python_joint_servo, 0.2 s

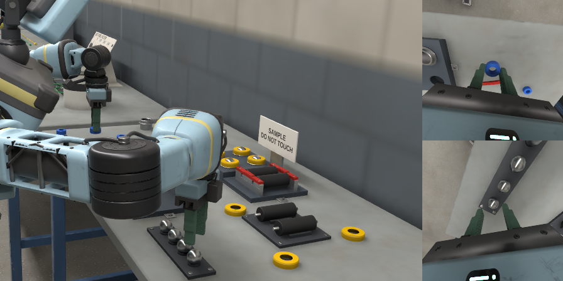R joints 128 55 -97 115 95 -89 98, 460 -261 76, -1 -1 -100, 62 79 -1, 42. L joints 133 96 -94 125 94 -99 30, 346 463 101, -1 1 -100, -1 100 1, 32. Torso joints 374. Base. Camera 164 -1235 564, 30 91 -28, 95 -29 6
right.servo_j([2.232, 0.967, -1.691, 2.014, 1.654, -1.550, 1.705])
right.gripper.move(0.042)
left.servo_j([2.315, 1.668, -1.637, 2.178, 1.644, -1.725, 0.526])
left.gripper.move(0.032)
torso.move(0.374)
base.move(0.000, 0.000, 0.000)

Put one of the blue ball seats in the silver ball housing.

left.servo_j([2.282, 1.541, -1.613, 2.256, 1.679, -1.692, 0.731])
left.gripper.move(0.000)
